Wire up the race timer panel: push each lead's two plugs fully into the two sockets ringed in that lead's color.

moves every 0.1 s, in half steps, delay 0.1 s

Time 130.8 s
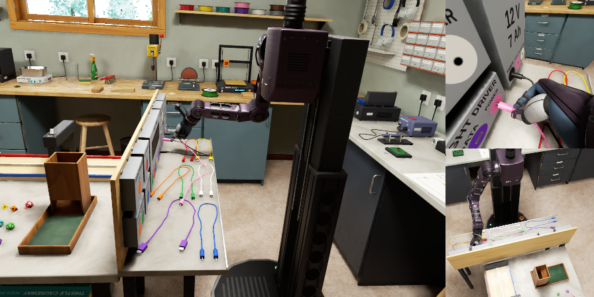C522 R450633603444576467492535593000t513534605i516547606m505536559r492534553l483533548e545592598

R488494495
R487496494m500500497r500500498l500500498
R487498494
Rm500500498r500500498l500501498
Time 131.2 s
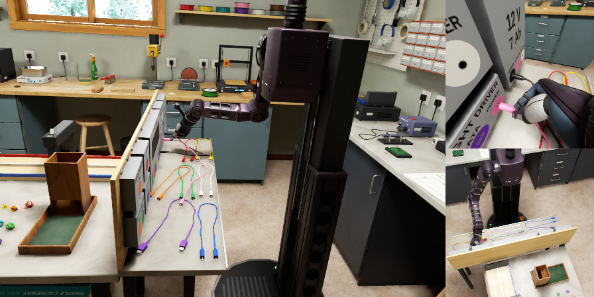C522 R450632603444576468493534594000t511534605i514548607m505536555r492533550l482533545e544592597

hold
hold
R485496492500500500500m500501499r500501499l500501499e488496505
R482494490500500497500
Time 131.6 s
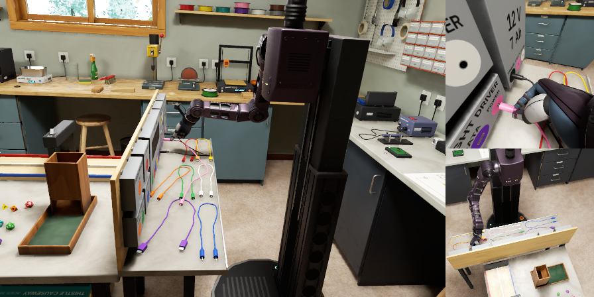C522 R450632603444577468493534594000t511534605i514548607m505536554r492533549l482534544e544592597

R478492489500500497500
R474494487
R472496486500498500500r499501499
R472496486
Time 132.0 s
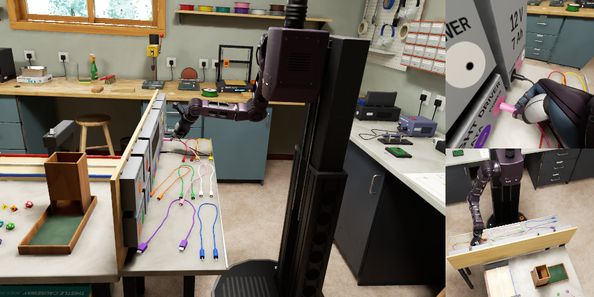C522 R449632602446578469495534594000t510535604i514548607m505537553r492534548l482535543e541592598

R477498490
hold
hold
hold
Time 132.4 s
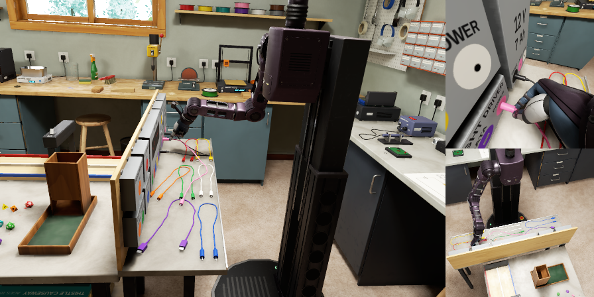C522 R448631602447579469495534594000t510535604i513549607m505538553r491535547l482535543e540592597

R485500492
R491500495
R496502496
R496500496
R496500496
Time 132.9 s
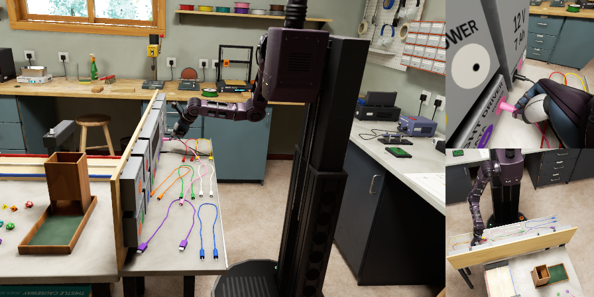C522 R448631602447578469494534594000t511535605i514549607m505538553r491535547l482535543e541592598

hold
hold
R498500496t503514494i502482493m500500501r500501500
R501498499t502504498i501492497m500499504r500500501l500500501
R501496499500500500500t501492500i499503499m500499507r500499505l500499504
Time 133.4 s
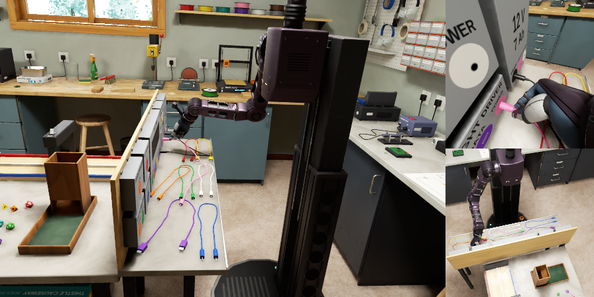C522 R449631602446578468494534594000t512535605i514548607m505537553r491535547l482535543e542592598

R504490501t501489500i499508499m500499505r500499508l501498506
R511474502501496501500t501488500i499508499r500499506
R521464503503492503500t500493500i499506499m500500502l500499503
R532468491506480505500i500502500r500500502
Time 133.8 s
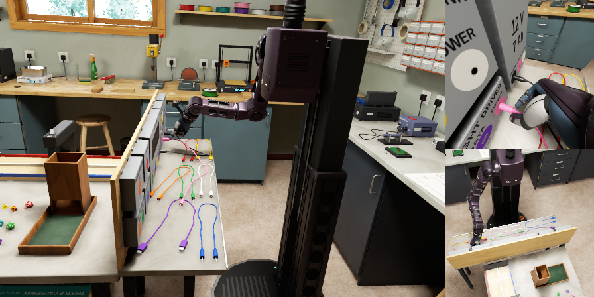C522 R449630602446578468494534594005t513527605i513553606m505536559r491534553l482533548e543591599

R541482475507468507500m500500502r500500501l500500501
R543488463509462508500m500500502e559478533
R543492458508462509500t500501500e554476532
R540494449509460511500
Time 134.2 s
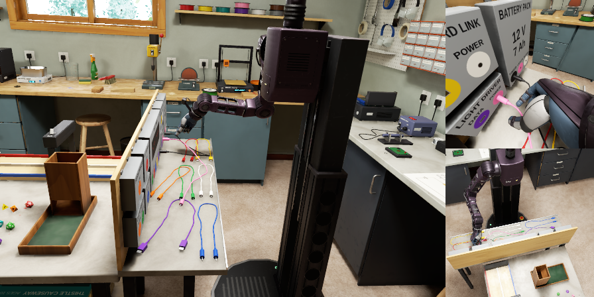C522 R457625599449577462475529592012t513522605i513557605m505536561r492534555l482533550e552588604

R536496438510462509500
R529496419509462508500
R524500398509464508500
R517500387509464508500e506512478
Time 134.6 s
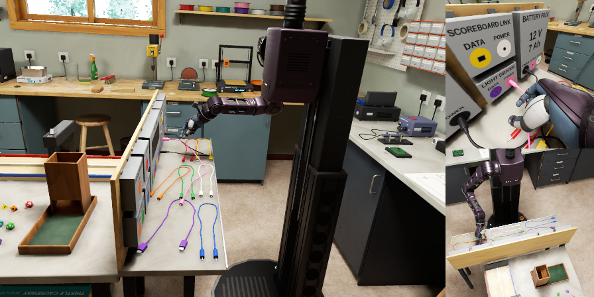C522 R464624587456577455449520584011t513523605i513556605m505536562r492534555l482533550e561585607

R516502383509464508500e498516475
R514502382506466508500e493520469
R513502380506466508500e491524462
R513502383507466507500e486522461
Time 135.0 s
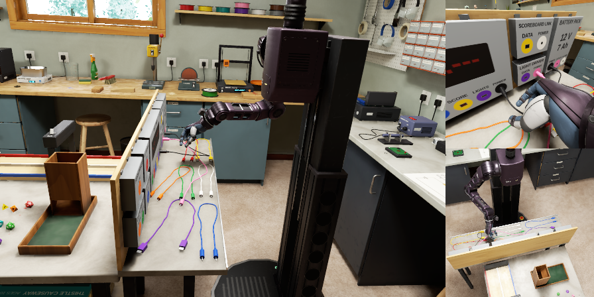C522 R468624564463578449430512570011t513523605i513556605m505536562r492534555l482533550e561589601

R513502383509466508500e485522460
R514502382509466508500e482522457
R514502382508466509500e478520456
R516502380507466507500
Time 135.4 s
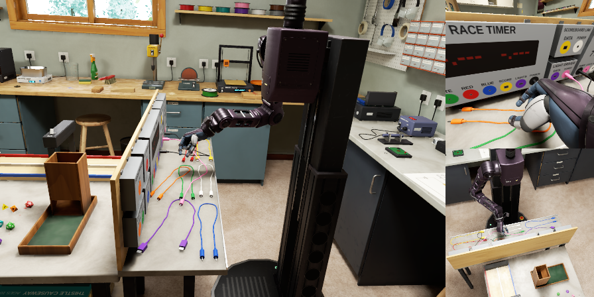C522 R471624540471579447415504553011t513523605i513556605m505536562r492534555l482533550e558594592

R513504383507466507500
R511514392507468507500
R509526406506470508500
R507540426505474507500
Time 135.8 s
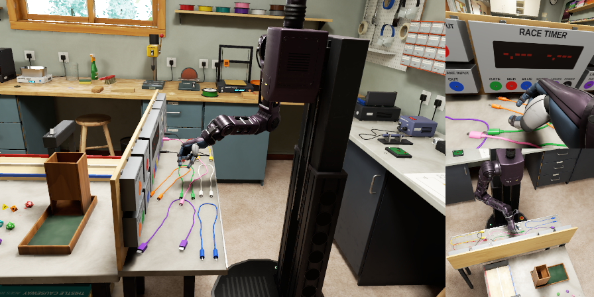C522 R474626517479581445405497532011t513523605i513556605m505536562r492534555l482533550e553598582

R504550445504480504500e478504480
R500556460503484503500e478504486
R501556469503486503500
R500544479503490503500
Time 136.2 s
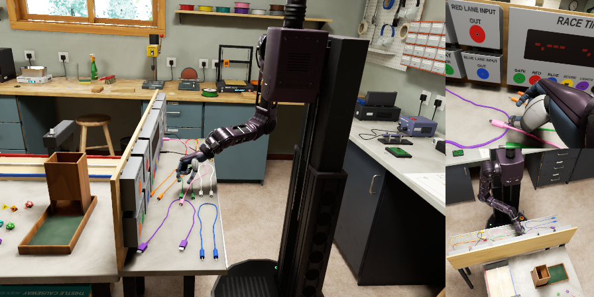C522 R475635505484582445402492517011t513523605i513556605m505536562r492534555l482533550e549599577

R500532484501494501500
R499518489500496500500
R500508494
hold
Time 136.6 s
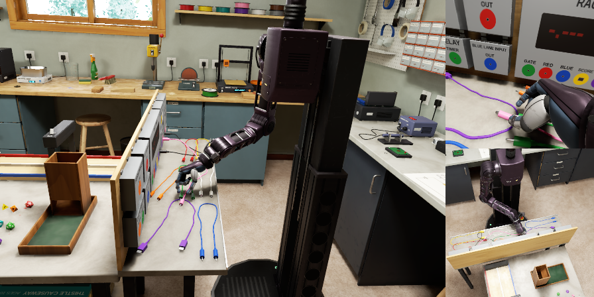C522 R475642502486583445401491511011t513523605i513556605m505536562r492534555l482533550e548599574

hold
hold
R498510490
R496518480500502500500
R496524478
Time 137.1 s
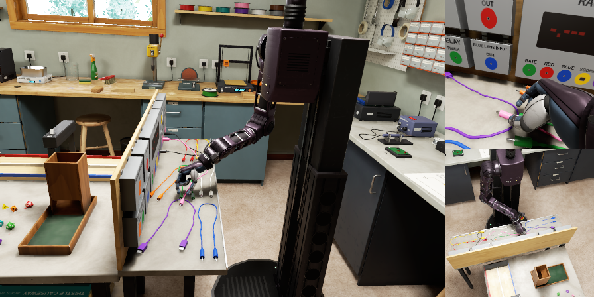C522 R475643501487583445401491511011t513523605i513556605m505536562r492534555l482533550e547600574

R497526482
R499528489
R501524493
R500514497
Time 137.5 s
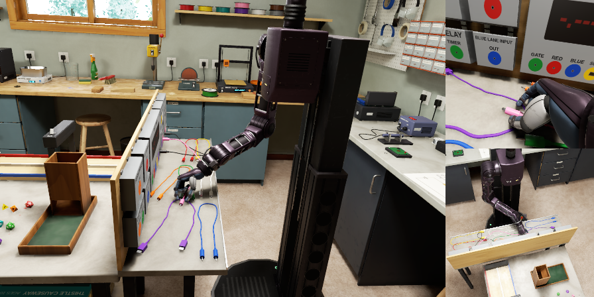C522 R474648498486582445401491512011t513523605i513556605m505536562r492534555l482533550e547600568

Rt498499500
hold
Rt496497501
R500508497
R500510497t497502501i500495500
R499516499t497503500
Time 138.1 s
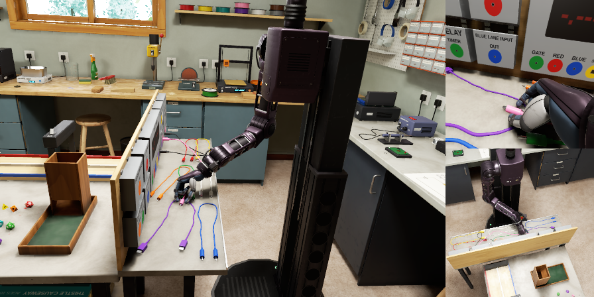C522 R474649498486582445401491512009t515525604i513556605m505536562r492534555l482533550e547600568

R497518497t497504500i500494500
R497516497503502500500t496503500i500494500
Ri500494500
Rt496502499i501496498
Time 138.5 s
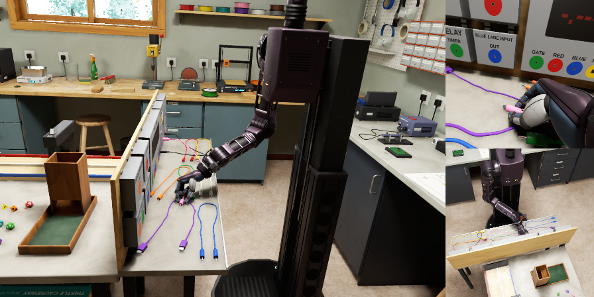C522 R474649498485582445401491512003t517528604i513551606m505536562r492534555l482533550e547600567

R500512500t497507497i502491496m500500498r500500498l500500498
R502500504t497513495i502486494m500500497l501500498
R502482510r500500497
R507460517500504497500i502486495m500500497l501501498e505496528
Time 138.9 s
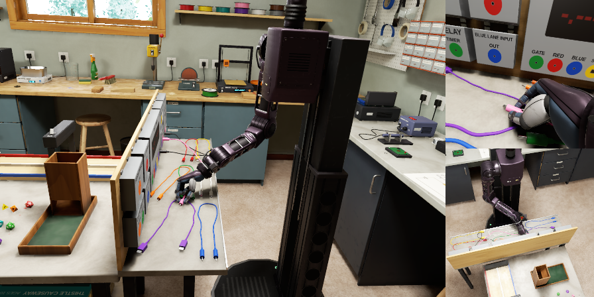C522 R474649498486583445401491512001t517529604i513549605m505536561r492534554l482533549e548600567

R515438522497512497500t499508498i501491497r500500498e521496527
R529424528494522495500t500504499i501495498m500500497r500500498l500500498
R536412532493530493500t500505499i501494498r500500498l500500498e554496511
R540406533491536492500t501508498i501493498m500500497r500500498e539494519
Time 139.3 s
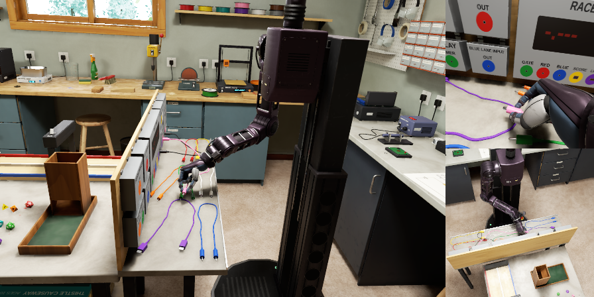C522 R477638502483582445402493520002t514528604i513549605m505536558r492534552l482533546e552600572

R539408532491536492500t501509497i501491497r500500498l500501498e528494517
R536416529491532492500t502511496i502490496m500500498r500501498e533494499
R528436522493526493500t501512496i502488496m500501498
R519458514496518496500t501513495i502487495r500501499l500501499
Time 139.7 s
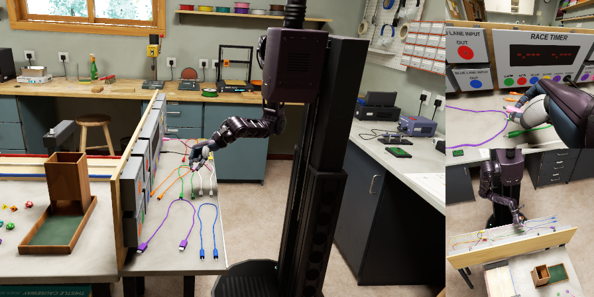C522 R485620509475580445409501542002t515529604i513549605m505537555r492534549l482534544e560598575

R510476506500510497500r500501499e524498479
Rt501511496i502489496l500501499
Rt500506498i501493498m500500499r500501499
Rt501505499i501495499m499500500
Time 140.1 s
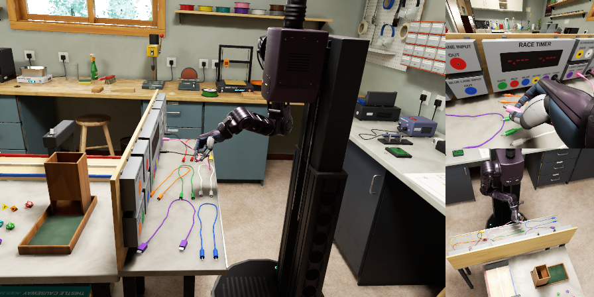C522 R487614511472579446413503550002t516529604i513549605m505538553r492535548l482535543e565598571

Rm500500501l500499501
Ri501494498r500500501
R500494497e500494500
R500482497e500480500
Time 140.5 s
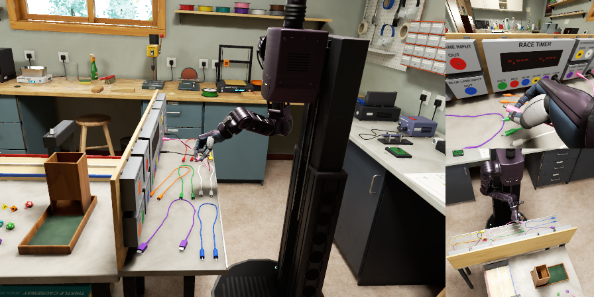C522 R487614511472579446413503550003t516529604i513550606m505538554r492536548l481534543e565598571

R500464497e500464500
R499450499e501454499
R499440499e500452497
R499446499e500454497
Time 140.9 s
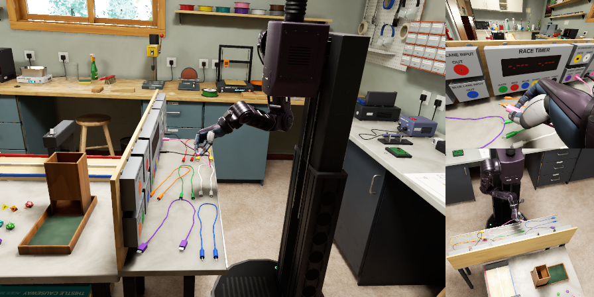C522 R487607511472579446413503550003t516529604i513550605m506538554r492536548l481534544e565592571

R500454497e500456500
R500458497e501456501
R500460497e500456503
R499468499e503454505
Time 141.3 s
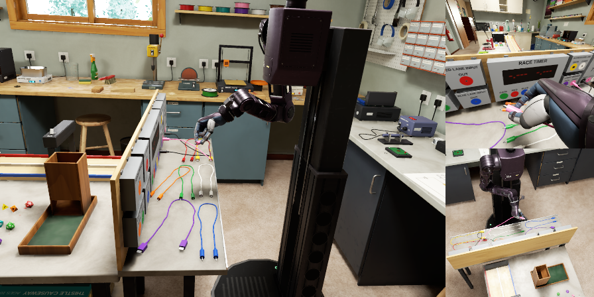C522 R487598511472579446413503550003t516529604i513550605m506538554r492536548l481534544e565583570

R499484499e502470504
hold
hold
hold
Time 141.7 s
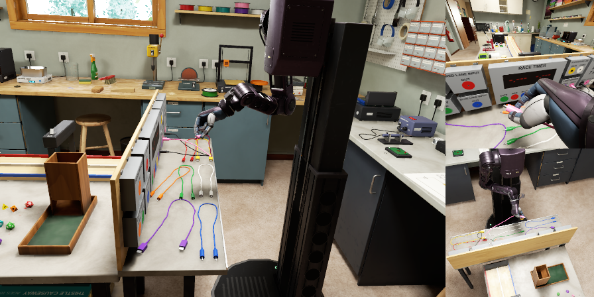C522 R487593511472579446413503550003t516529604i513550605m506538554r492536548l481534544e565577571

hold
hold
B500494500
B500481500
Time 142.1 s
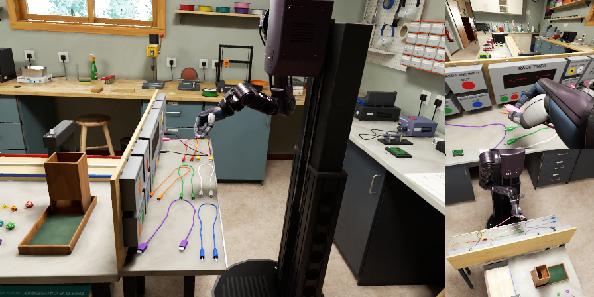C522 R487593511472579446413503550003t516529604i513550605m506538554r492536548l481534544e565577571

B500466500
B500456500
R499500513497500500500 B500455500
B500460500
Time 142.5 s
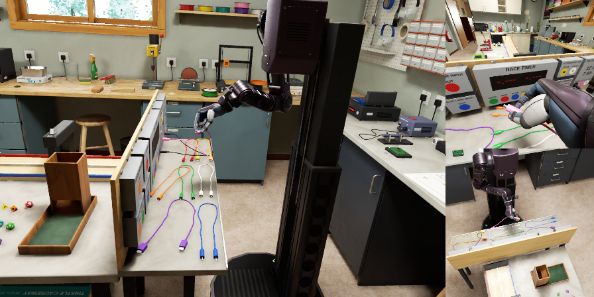C522 R486593526472579446413503550003t516529604i513550605m506538554r492536548l481534544e564577583

B500472500
B500487500
hold
hold
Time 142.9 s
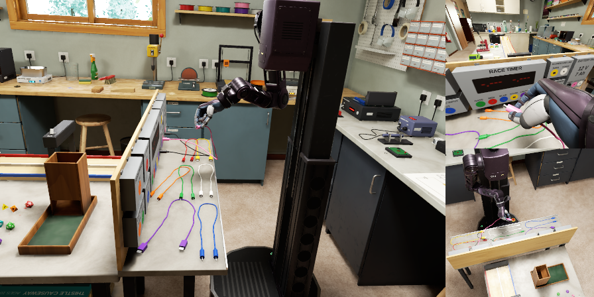C522 R485593537472579445413504550003t516529604i513550605m506538554r492536548l481534544e563577596

R499500499
hold
hold
hold
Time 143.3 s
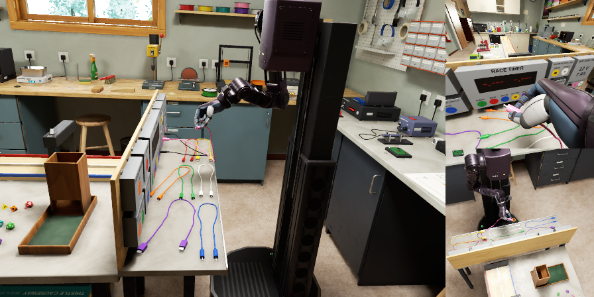C522 R485593536472579446413503550003t516529604i513550605m506538554r492536548l481534544e563577596

hold
hold
R498502511500504500500
R495504530499506499500
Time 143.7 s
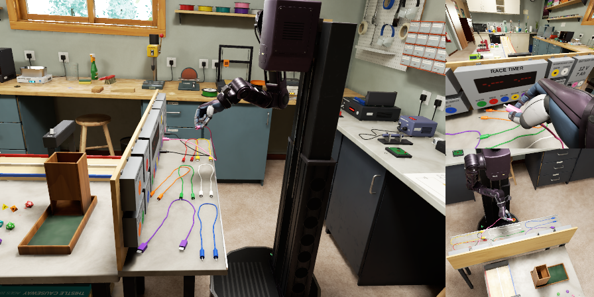C522 R485593536472579446413504550003t516529604i513550605m506538554r492536548l481534544e563577596

R492506557497512497500
R488508580496516496500
R486510597494520495500e511484563
R484512609495524493500e510480570
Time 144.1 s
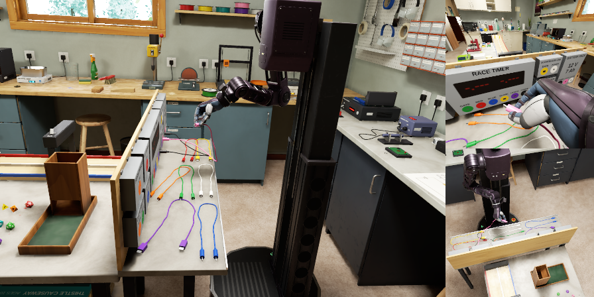C522 R483594549469578446418507557003t516529604i513550605m506538554r492536548l481534544e565575602

R483512616495526493500e511474572
R483512616495524493500t500507498e512470567
R483512616494524495500t500506498e511468566
R484510614494524495500e509468562
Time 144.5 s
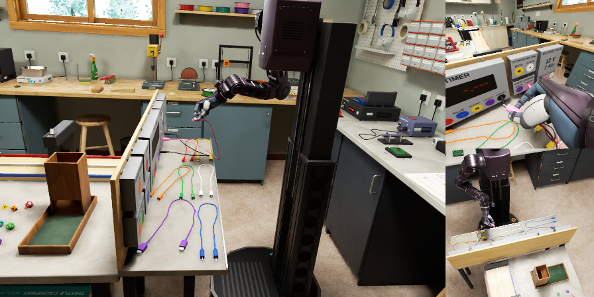C522 R480597572463577448429513569002t516529604i513550605m506538554r492536548l481534544e567570616

R484512617495526493500e509466559
R484512614495526493500t500507498e506466553
R483512616495526493500t500506498e503464551
R483512616494526495500e502464549
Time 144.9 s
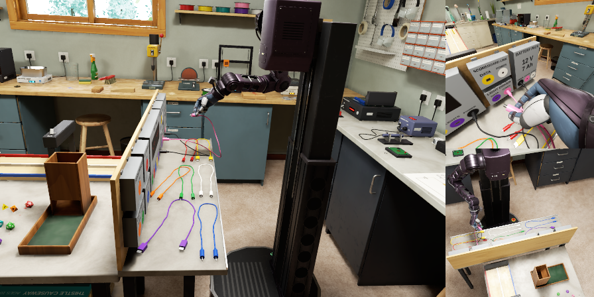C522 R477599596458577452443519580002t516529604i513550605m506538554r492536548l481534544e569564628

R483512616496524496500
R483510616497524495500
R484510614495524493500
R483510613495526493500e485470535
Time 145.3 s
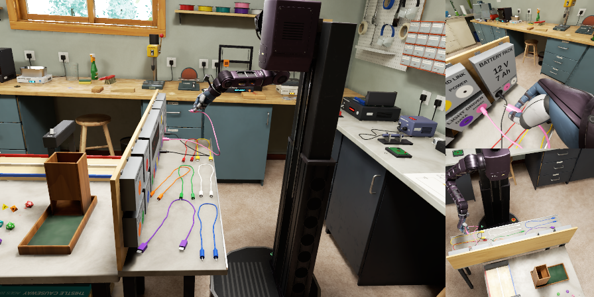C522 R473601620453576456458524587002t517529604i513550605m506538554r492536548l481534544e569557637

R481514612495526493500e479474532
R479518605495524493500e473482527
R471534568496522496500t500508498i501492498e463508505
R463552526496518496500t500509497i501491497m500500499r500500499l501501499e456532483
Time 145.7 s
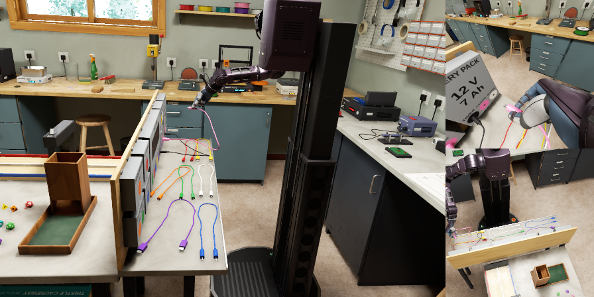C522 R470605642449577461474530592002t517529604i513550605m506538554r492536548l481534544e565552644

R461560492498514496500t500511496i502489496
R462560474500510497500t500512496i502487495
R463560470500508497500t500513495i502486495
R463560470499508499500
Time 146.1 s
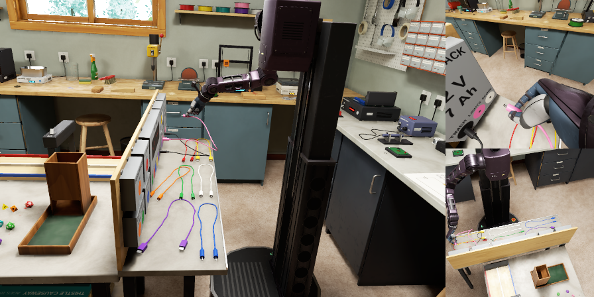C522 R463615642448577464482532593001t517530604i513549605m506538553r492536548l482535543e556559638

R464558471499508499500r499501499
R464556471499508499500
R463548472499506499500
R460536478499506499500
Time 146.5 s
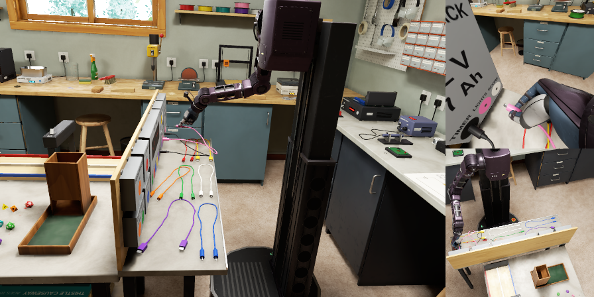C522 R454628636446577466488534593001t517530604i513550605m506538553r491536547l482535543e547568628

R467520486
R471506493t500510497i502488496e467500495
R484500497t499505499i501493498
R493498499t499504499i501494498r500500501
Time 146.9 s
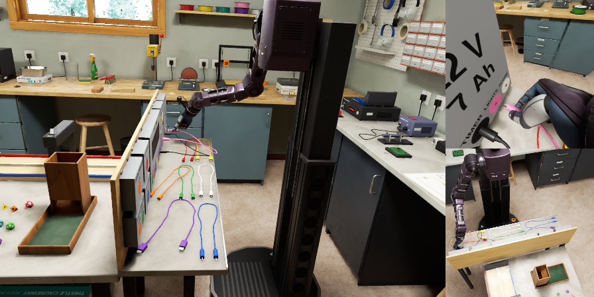C522 R448632634446577466490534593001t517530604i513550605m506538553r491536547l482535543e539570623

Rm500500501r500499501l500499501
hold
hold
R496498499501494496500
R491498498501488493500
